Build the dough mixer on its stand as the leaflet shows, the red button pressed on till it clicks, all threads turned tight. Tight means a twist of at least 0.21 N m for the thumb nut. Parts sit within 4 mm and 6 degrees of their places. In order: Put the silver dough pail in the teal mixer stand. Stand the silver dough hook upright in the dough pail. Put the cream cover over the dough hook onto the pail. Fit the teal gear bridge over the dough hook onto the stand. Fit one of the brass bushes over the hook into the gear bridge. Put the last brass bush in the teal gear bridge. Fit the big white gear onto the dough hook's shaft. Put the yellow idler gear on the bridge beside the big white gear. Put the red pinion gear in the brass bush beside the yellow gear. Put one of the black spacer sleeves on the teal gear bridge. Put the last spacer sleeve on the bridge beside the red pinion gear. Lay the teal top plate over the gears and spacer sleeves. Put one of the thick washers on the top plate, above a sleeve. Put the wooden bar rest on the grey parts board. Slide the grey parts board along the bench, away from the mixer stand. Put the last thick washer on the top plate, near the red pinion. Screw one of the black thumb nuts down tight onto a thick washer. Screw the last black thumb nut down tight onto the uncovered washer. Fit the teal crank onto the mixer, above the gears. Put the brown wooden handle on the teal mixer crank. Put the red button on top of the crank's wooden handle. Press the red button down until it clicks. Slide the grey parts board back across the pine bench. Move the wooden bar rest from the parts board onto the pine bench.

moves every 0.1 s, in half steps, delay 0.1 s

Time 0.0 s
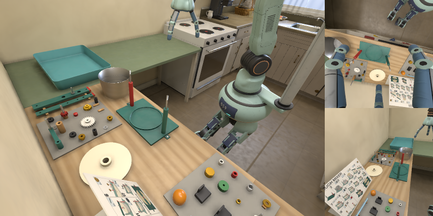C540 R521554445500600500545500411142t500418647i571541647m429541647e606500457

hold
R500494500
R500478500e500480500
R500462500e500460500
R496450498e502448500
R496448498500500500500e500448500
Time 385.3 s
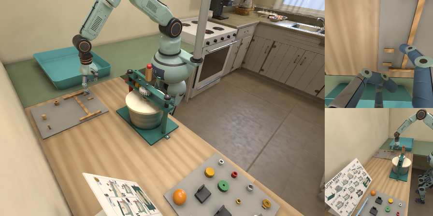C540 R398642462499600505402500482088t500528601i562523647m446531647e453520497

R380488476500582512500
R386496476498580512500
R394504478498578512500t500500498
R412518480498572512500t500499497
R436534486498560512500
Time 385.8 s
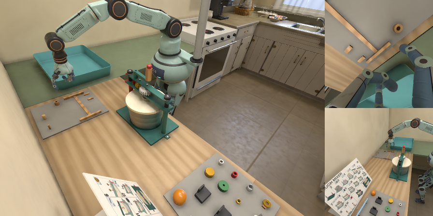C540 R367640456494600508417491555088t500528601i562523647m446531647e440543494

R464542492498538508500
R486540496
R496526498
Rt500500501
R500502498
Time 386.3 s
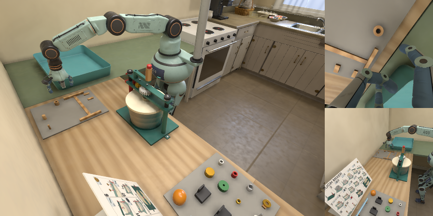C540 R361649454492599508432488573088t500528599i562523647m446531647e436562493

Rt500500501
R500500500t500500501
Rt500501502
hold
hold
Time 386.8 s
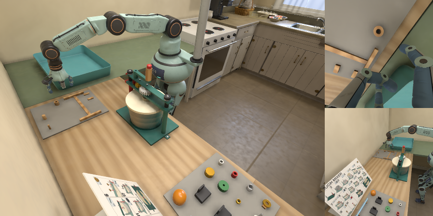C540 R361649454492599508432488572088t500528602i562523647m446531647e436562493

R502512500500504500500t500499498
R502526500500508500500
R502542500500508500500t500499498
R502552500t500500499
R500546500502502502500
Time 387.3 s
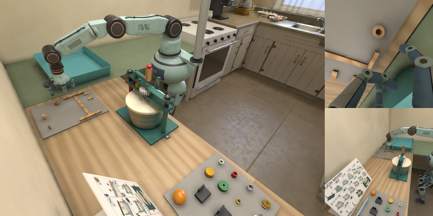C540 R361656454492599509436488576088t500527600i562523647m446531647e436566493

R500532500
R500520500500500500500
R500512498t500500501
R504506496
R508502492t500500502
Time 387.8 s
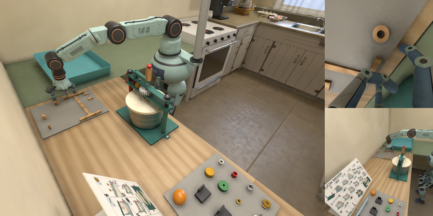C540 R361663454492599509436488576088t500528600i562523648m446531647e436574492

R512500488
R516500482t500500502
R522500474i500498500
R528500468t500500498
R536500460m501498500
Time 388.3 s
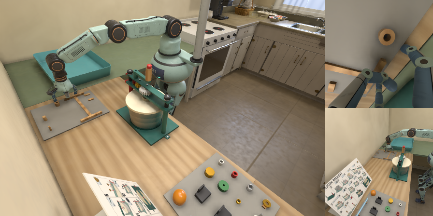C540 R365663450492599509436487576089t500528602i562526647m446532647e438572490

R542498452
R546500448m501496500
R546500448
R546502450500498500500m500495500
R544502450
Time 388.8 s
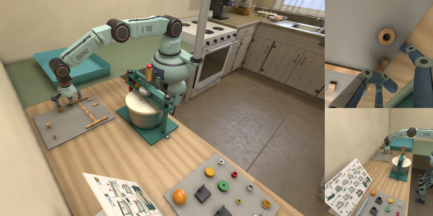C540 R378663436492599510436487576089t500528600i563525647m447531646e444568482

R538500456
R530500466
R520500476
R510500486
R506502494
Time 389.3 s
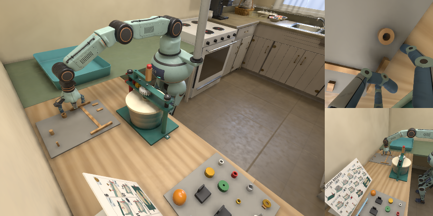C540 R385662428491599510436487575088t500528600i562524647m446528646e448568478

Rt500500502i500496500m500503500
Rt500500499i502493500m500506501
Ri502491500m500507501
Rm500502500
Rm500498500
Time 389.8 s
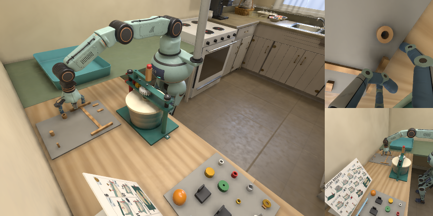C540 R385663428492599510436487576090t500528599i565520647m446534647e448568478

R500500498
Rt500500501
hold
hold
R498492502t500500501
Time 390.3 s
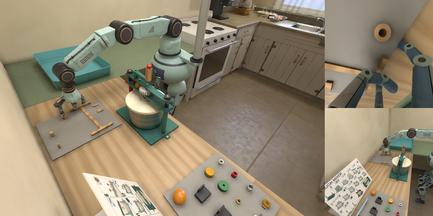C540 R385663427492599509436487576089t500528600i565517647m446532647e448569478

R498482504498500498500t500500501i501495499
R498468502494510496500t500500502
R498458500490520492500i501496500
R500452500488526490500
R500456502488526490500t500500498i500499500
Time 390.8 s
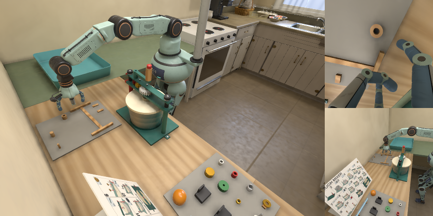C540 R385655427496600505443494582089t500528602i567511647m446532647e447563479

R500472500492518494500t500500497
hold
hold
hold
Rt500497506i500502500
Rt500481530i501509501m495502500
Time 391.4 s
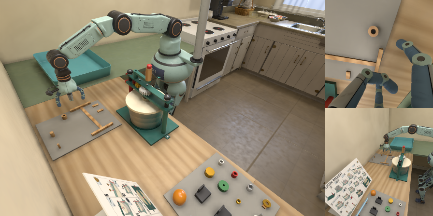C540 R385650427500600500452500588089t500528599i566511647m446532647e446558481

Rt500446549i503519501m489506501
Rt500410544i505524500m485508500
Rt500411521i506519499m487507500
Rt500439500i503513499m493504499
Rt500471493
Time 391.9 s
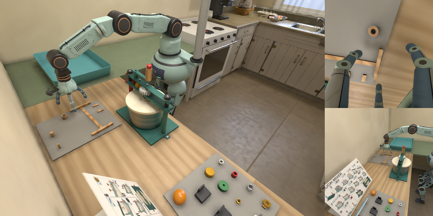C540 R385650427500600500452500588134t500436652i571536647m430540647e446558481

hold
hold
R502486500500496500500t500512500i489495500m510494500
R504474498500490500500t500514500
R510474494500476500500i491495499m509495499
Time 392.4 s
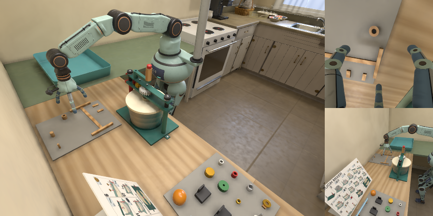C540 R385648427500600500450500587135t500425647i566538648m434538648e446557481

R516482490500458500500t500507500i492495499m508495499
R526488484500442500500t500505500i491495500m509495500
R536490478500430500500t500505500i490494500m510494500
R542494474500426500500t500505500i490494500m511494500
R544498472500426500500t500506500i491495500m510494500
